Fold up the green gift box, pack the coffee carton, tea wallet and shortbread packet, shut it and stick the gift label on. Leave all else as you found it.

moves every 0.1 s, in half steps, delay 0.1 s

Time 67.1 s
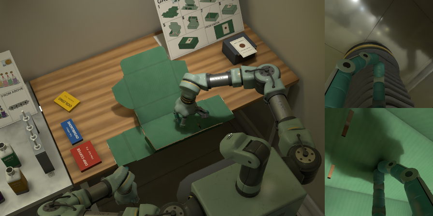C553 R508861501484599494410483459073t500383622i506503648m493504648e586790497 L452882427499599516492484598074t500617622i508496647m492496646e409795370

L496424516
L503406514
L511400518
L518402520e498450517
L525406526e504450532
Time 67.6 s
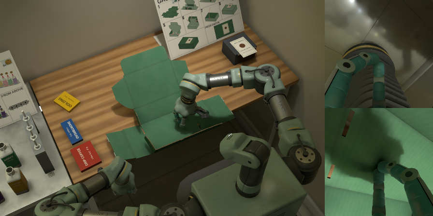C553 R508861501484599494410483459073t500383622i506504648m493504648e586790497 L452867430499598518492482598073t500616624i508496647m492496646e409787370

L538412534500498500500
L547420539500496500500t500502498
L554426542500494500500
L561436544498494500500t500501499
L568448549498494500500t500499500
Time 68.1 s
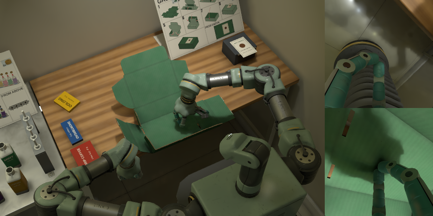C553 R508861501484599494410483459073t500383622i506504648m493504648e586790497 L460849438498598518489482598074t500617622i508496647m492496646e411778382

L575462551500494500500
L579472552500494500500t500501499
L583482551500492500500t500505495
L585490550500492500500
L572498539500494500500e544494582
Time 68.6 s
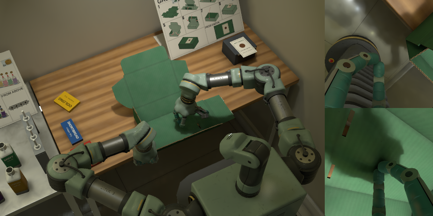C553 R508861501484599494410483459073t500383622i506504648m493504648e586790497 L474843448497598517484482597073t500616623i508496647m492496646e418775400

L545500523
L500500498
L454500473500504500500
L418504453500508500500
L403512442500510500500
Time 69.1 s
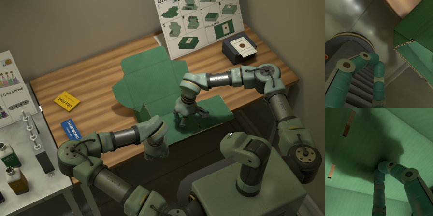C553 R508861501484599494411483459073t500383622i506504648m493505648e586790497 L481843451497598517482482597074t500617622i508496647m492496646e422774407

L400524441500512500500
L403534442500514500500
L409550445500516500500
L417564449500514500500
R503498497 L436560461500510500500
